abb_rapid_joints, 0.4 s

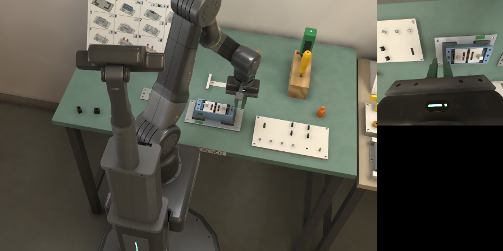R joints 29 30 111 0 39 148, 344 -235 102, 0 0 -100, -4 100 0, 13. Torso joints 509. Base. Camera -758 -253 1432, 59 11 -80, 20 -98 2
MoveAbsJ [29.4,30.3,110.5,0.1,39.2,148.3], vmax, fine, tool0;
g_MoveTo 12.8;
Set_torso [509.1];
Set_base [0.0,0.0,0.0];

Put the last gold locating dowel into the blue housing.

MoveAbsJ [44.2,34.9,100.2,0.0,44.6,124.0], vmax, fine, tool0;
g_MoveTo 19.8;
Set_base [-0.2,0.1,0.0];
